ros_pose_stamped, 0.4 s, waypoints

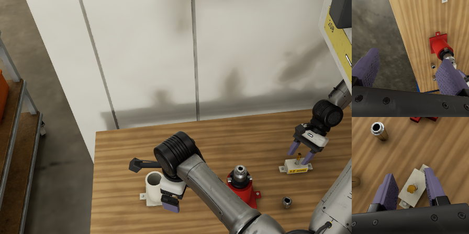R 93 -36 80, 55 44 -71, 63 -78 0, 46. L 500 198 361, 2 -7 -100, -42 -90 5, 94. Base. Camera 485 709 1262, 0 -64 -77, -99 8 -7
right_pose: {position: {x: 0.0932, y: -0.0359, z: 0.0798}, orientation: {x: -0.871, y: -0.307, z: -0.361, w: 0.126}}
right_gripper: {position: 0.0457}
left_pose: {position: {x: 0.4999, y: 0.1975, z: 0.3613}, orientation: {x: 0.976, y: -0.217, z: 0.019, w: 0.029}}
left_gripper: {position: 0.0940}
base: {forward: 0.0000, left: 0.0000, turn_left: 0.000}

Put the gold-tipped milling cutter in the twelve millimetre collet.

right_pose: {position: {x: 0.0934, y: -0.0360, z: 0.0799}, orientation: {x: -0.872, y: -0.307, z: -0.361, w: 0.126}}
right_gripper: {position: 0.0057}
left_pose: {position: {x: 0.4999, y: 0.1976, z: 0.3614}, orientation: {x: 0.976, y: -0.216, z: 0.018, w: 0.030}}
base: {forward: 0.0002, left: 0.0000, turn_left: 0.000}
